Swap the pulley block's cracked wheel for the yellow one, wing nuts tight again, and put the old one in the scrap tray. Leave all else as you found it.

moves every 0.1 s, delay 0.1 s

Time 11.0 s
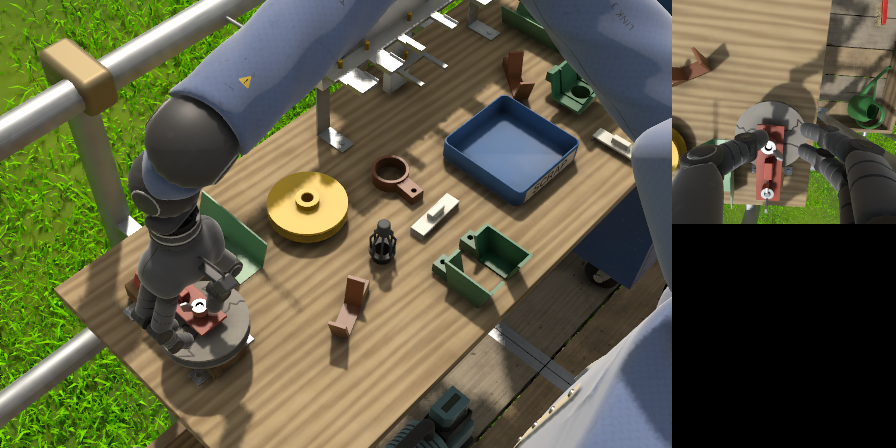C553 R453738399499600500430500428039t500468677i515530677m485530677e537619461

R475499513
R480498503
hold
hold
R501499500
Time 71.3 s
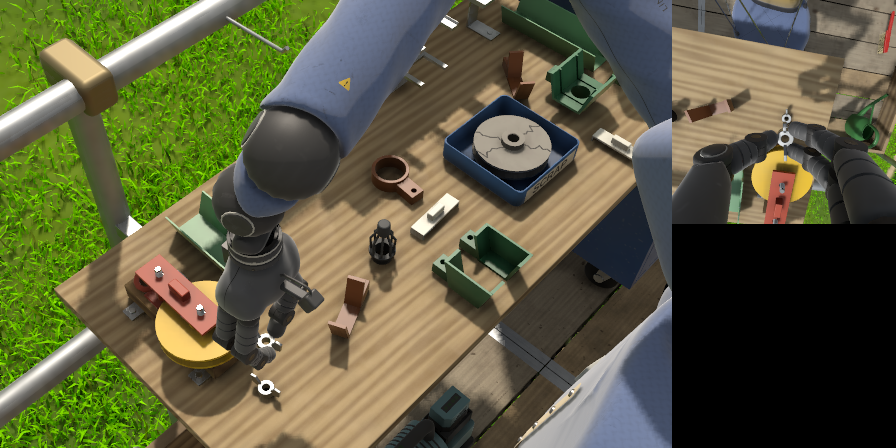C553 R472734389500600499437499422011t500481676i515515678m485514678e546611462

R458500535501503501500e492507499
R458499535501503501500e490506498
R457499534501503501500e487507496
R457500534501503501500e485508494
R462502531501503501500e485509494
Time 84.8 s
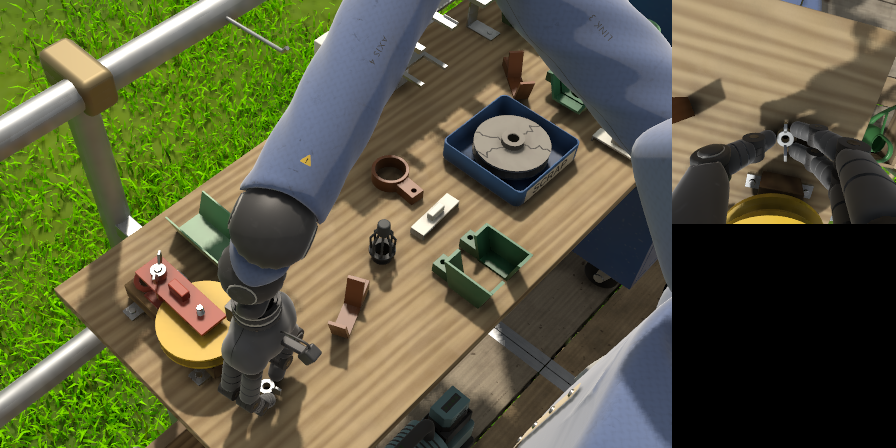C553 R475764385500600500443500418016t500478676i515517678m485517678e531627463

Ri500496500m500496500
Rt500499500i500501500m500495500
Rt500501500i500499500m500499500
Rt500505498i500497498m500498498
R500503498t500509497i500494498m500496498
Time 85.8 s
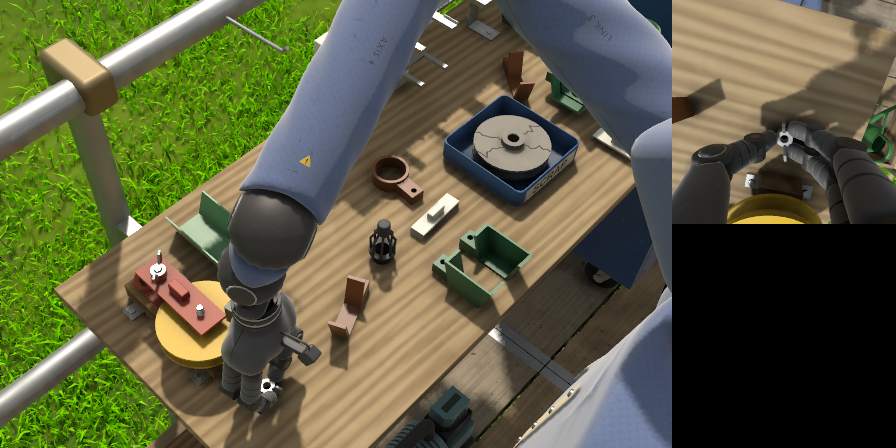C553 R475764385500600500443500418011t500480676i515514677m485514678e531627463

R500492499t500507498i500496499
R500483499t500505498m500496499
R500472499500501500500
R499460500500503500500m500497499e518478499
R496452502500505500500e521474497
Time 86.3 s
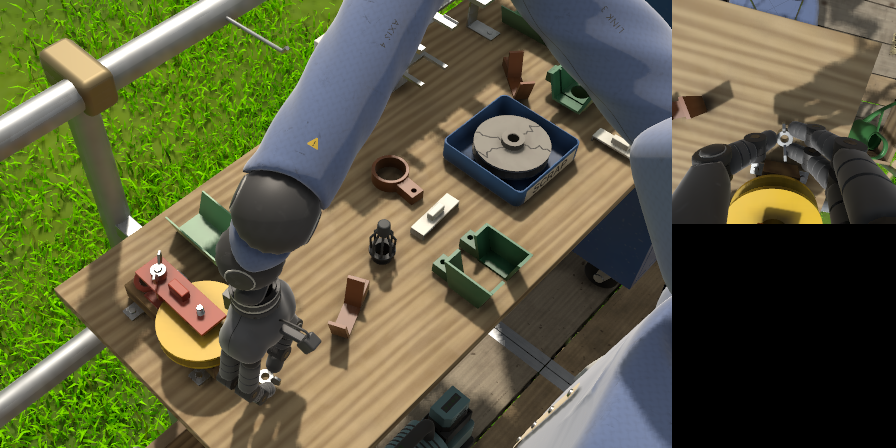C553 R475753385500600500441500419012t500480676i515514678m485514678e537620462

R489452507500505500500t500506498i500495498m500495498e520477497
R479460517500506500500t500507498e515484498
R469472525500506499500t500508497i500494497m500494497e507492498
R463485530500505499500m500494498e499500498
R464496528501504500500t500509497i500494498e494505499
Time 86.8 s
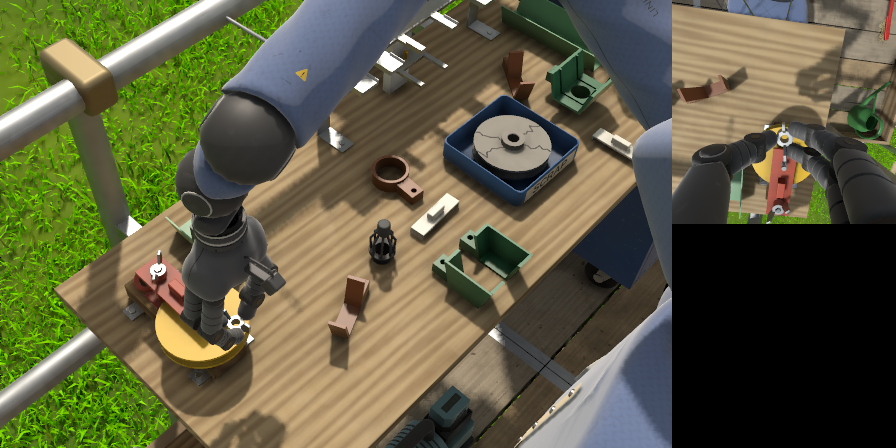C553 R462734396500600499433500425011t500480676i515514677m485513677e544612461

R471502523501503501500e492507499
R482506514501502501500e492507500
R493509505e493508502
R499508500t500507498i500494498e495506502
R500504499t500505498i500495498m500496498e498503501
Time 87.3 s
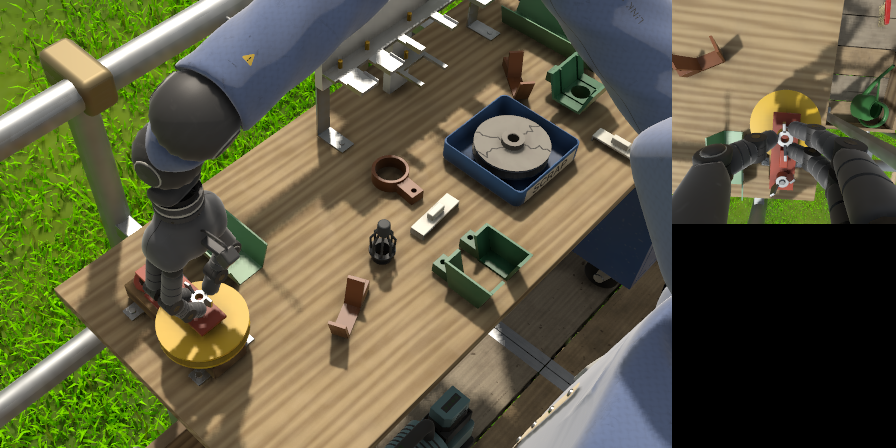C553 R454738403500600500431500428011t500480676i515514678m485514678e540615461

hold
hold
Rm500496499
R500501498500501500500
R499504498
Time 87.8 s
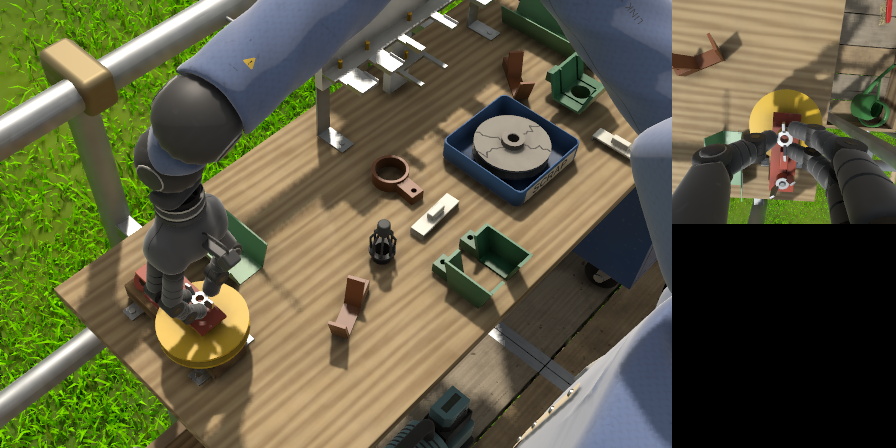C553 R454738403500600500431500428012t500480676i515514678m485514678e540615461

R499506498
R500507498
R500506498
hold
hold
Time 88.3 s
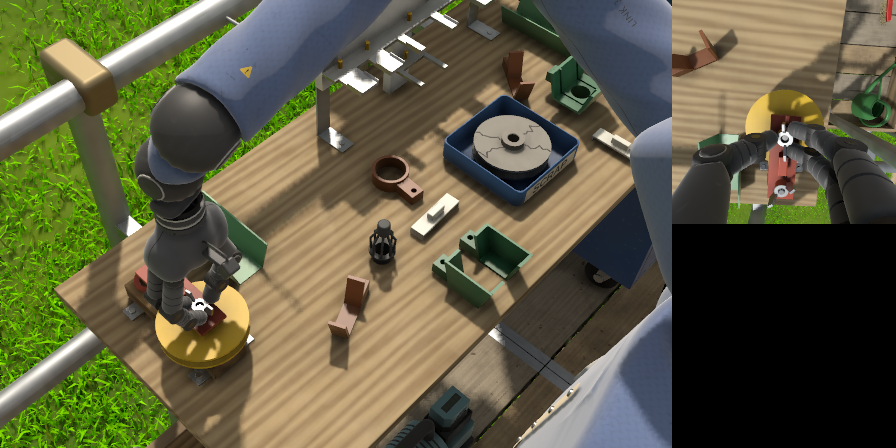C553 R453742403500600500430500428011t500481676i515514678m485514678e539617461

Rt500506498m500494497
Rt500505499m500494498
Rt500502499i500498499m500497499
Rt500499500i500499500m500500501
Rt500498500i500501500m500502500
Rt500497500i500503500m500503500
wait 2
Rt500501500m500501500
Ri500502500m500502500
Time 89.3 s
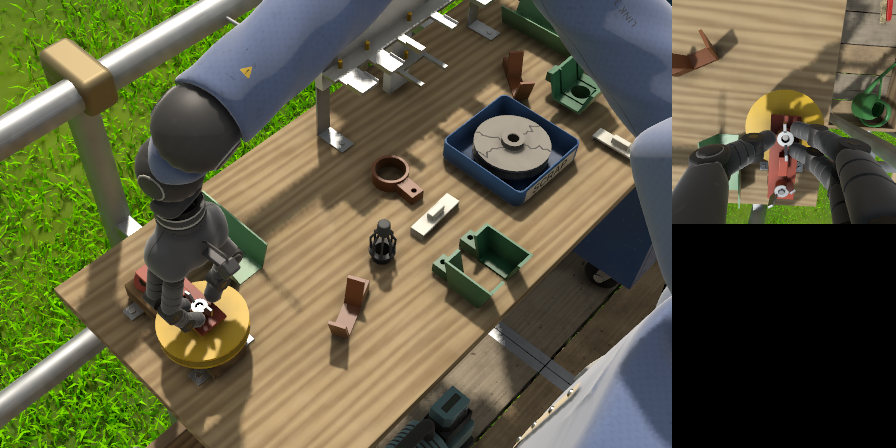C553 R453742403500600500430500428017t500478676i515518678m485518678e539617462

R500498498t500498500i500506500m500507500
R499495498t500497501m500506500
R499493497t500493501i500507500m500508500
R498492496i500505500
R500493488t500493500i500507500m500507500
R504496475t500495500
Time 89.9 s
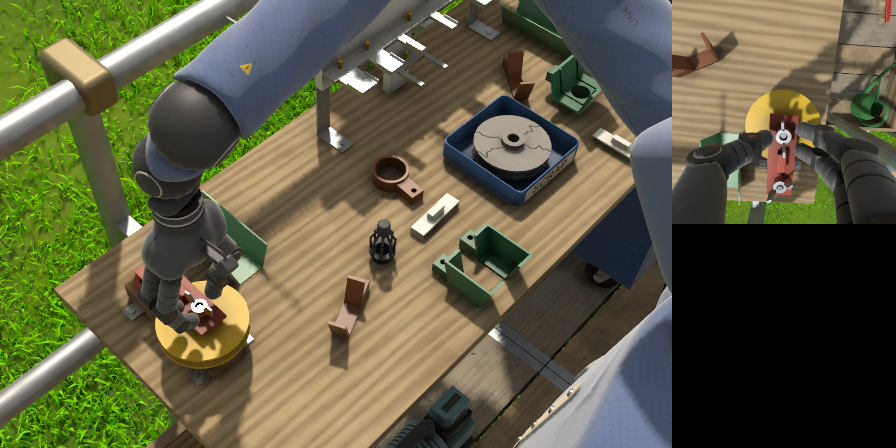C553 R453739402499600500430500428031t500472677i515526678m485526678e539616460

R498499469e486499484
R482499473e479501477
R471499488e480505481
R469500508e487507490
R481499524
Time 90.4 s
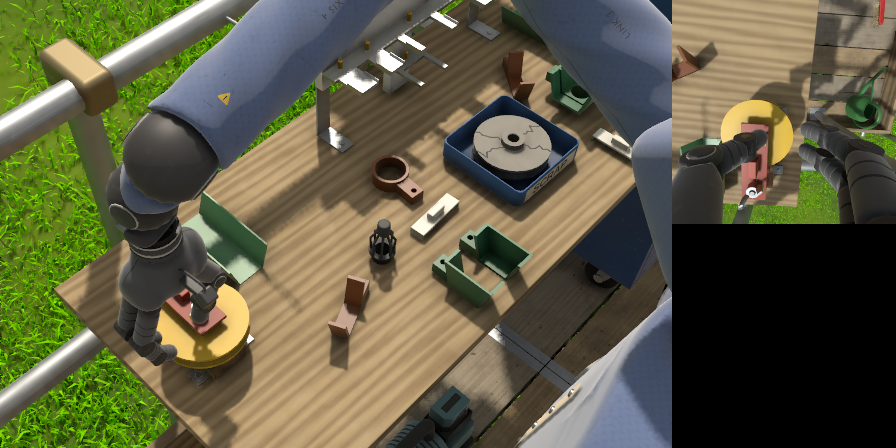C553 R445739391500600500430500428041t500467677i515530678m485531678e530617451

R499499532
R518499526
R531499510t500499500
R531499491e514495511
R521499474e501496497
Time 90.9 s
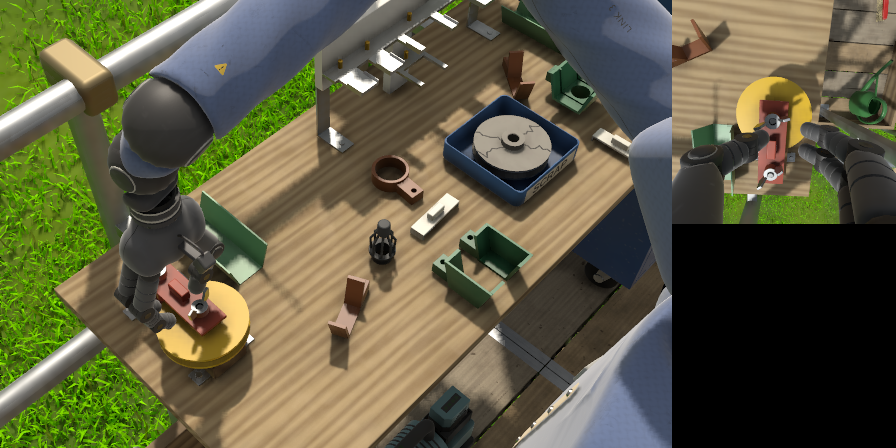C553 R450739402499600500430499428039t500469676i515530678m485531678e539616460

R502499467t500499500e487500486
R482500471e478504479
R471500487
R469500507
R479499523
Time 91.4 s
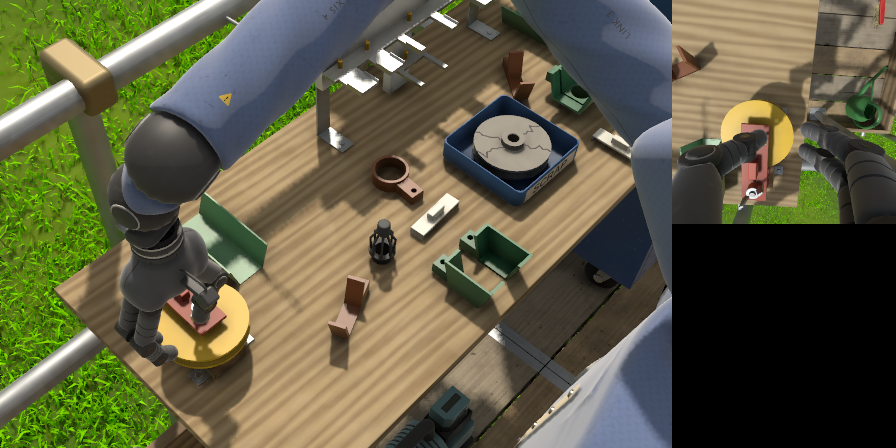C553 R445739391500600500430500428041t500467677i515530678m485531678e530617451

R498499531t500501500
R517499527e519497520
R530498513
R531498493
R522499475t500498500
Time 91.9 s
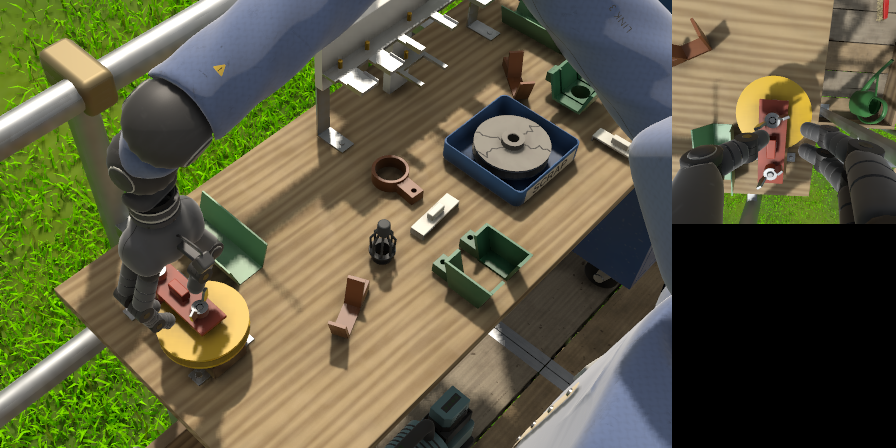C553 R450739403499600500430499428039t500469676i515530678m485531678e539616460

R504500467e488500487
R484500469t500499500e478502477
R472500484e479505480
R469500504e485507488
R478499522t500502500e496505501
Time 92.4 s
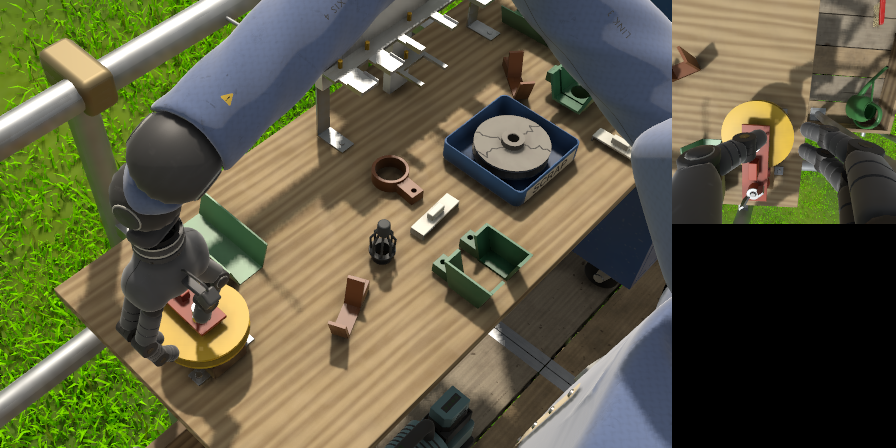C553 R446739391500600500430500428042t500466677i515530678m485531678e530616451

R495499532e508502514
R514499528e517500521
R530499514e522498522
R532499495e516497514
R523498476t500498501e503498501
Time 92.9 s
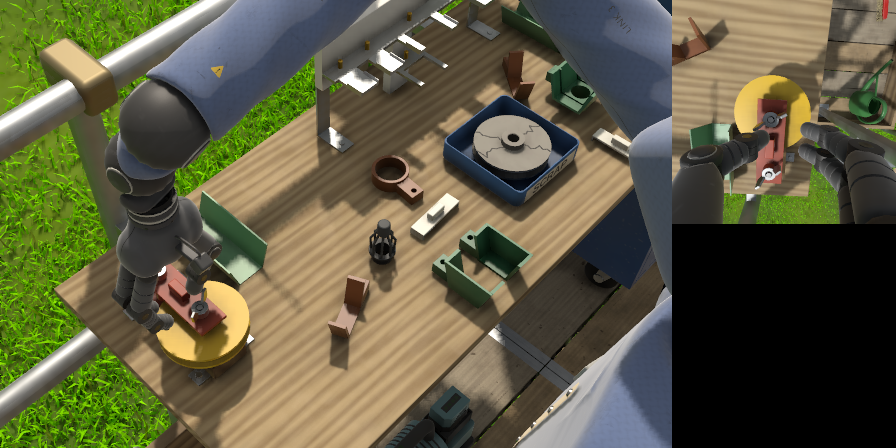C553 R450739403499600500430500428039t500469676i515530678m485531678e539615459

R506499468e489501489
R486501469e479504480
R473500483e478506480
R469500502e484506487
R477499520
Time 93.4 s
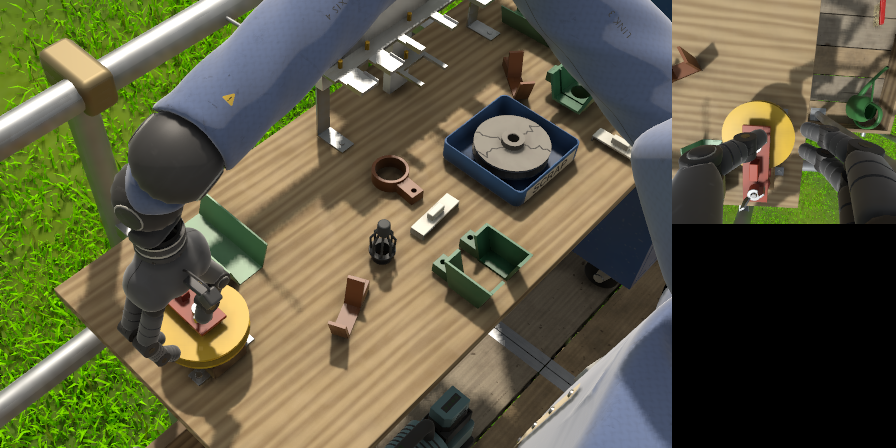C553 R446739391500600500430500428042t500466677i515530678m485531678e531616451

R493499531t500501499
R512499529t500501499
R528498516
R531499497t500498500e516496514
R523501478t500498501e503497500
